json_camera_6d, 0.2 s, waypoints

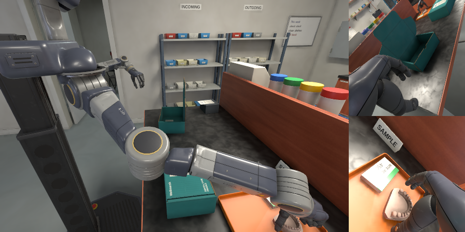R 344 304 461, 6 89 45, 92 -22 31, 90, tips 15 -6 124, 24 100 125, 6 99 126, -10 40 66, -21 39 59. L -268 -224 1185, 22 93 28, -76 -2 66, 46, tips 15 -16 124, 24 -77 126, 6 -77 125, -10 -41 66, -21 -39 59. Base. Camera 1337, -2 -90 -44
{"right": {"position": [0.344, 0.304, 0.461], "rotation": [-0.378, -0.398, 0.836, 0.924, -0.217, 0.314], "gripper": 0.090, "thumb": [0.015, -0.006, 0.124], "index": [0.024, 0.100, 0.125], "middle": [0.006, 0.099, 0.126], "ring": [-0.010, 0.040, 0.066], "little": [-0.021, 0.039, 0.059]}, "left": {"position": [-0.268, -0.224, 1.185], "rotation": [-0.618, 0.354, -0.702, -0.755, -0.019, 0.655], "gripper": 0.046, "thumb": [0.015, -0.016, 0.124], "index": [0.024, -0.077, 0.126], "middle": [0.006, -0.077, 0.125], "ring": [-0.010, -0.041, 0.066], "little": [-0.021, -0.039, 0.059]}, "base": [0.000, 0.000, 0.000]}

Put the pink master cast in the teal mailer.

{"right": {"position": [0.344, 0.317, 0.468], "rotation": [-0.384, -0.395, 0.834, 0.921, -0.219, 0.321], "gripper": 0.090, "thumb": [0.015, -0.006, 0.124], "index": [0.024, 0.099, 0.125], "middle": [0.006, 0.100, 0.126], "ring": [-0.010, 0.040, 0.066], "little": [-0.021, 0.039, 0.059]}, "left": {"position": [-0.268, -0.224, 1.185], "rotation": [-0.620, 0.353, -0.701, -0.755, -0.025, 0.655], "gripper": 0.046, "thumb": [0.015, -0.017, 0.124], "index": [0.024, -0.077, 0.126], "middle": [0.006, -0.077, 0.125], "ring": [-0.010, -0.041, 0.064], "little": [-0.021, -0.039, 0.059]}, "base": [0.000, 0.000, 0.000]}
